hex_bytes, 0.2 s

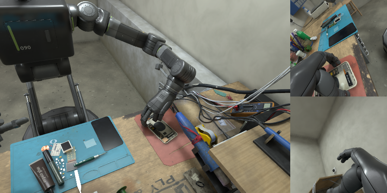R -264 334 262, 86 -31 41, 2 -78 -63, 80, tips 15 -1 124, 23 94 125, 6 94 125, -10 40 66, -21 39 60. L 90 546 492, 0 100 0, 73 0 68, 75, tips 15 -2 125, 24 -92 126, 6 -92 125, -10 -40 64, -22 -40 56. Camera 568, 7 66 75, 99 -11 0

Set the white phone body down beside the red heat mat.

8008008008008008002AA8008008008008008008008008008008008008008008007FF7FA7F88008008003197F77DA80480280F8078008008008008008007FF802813
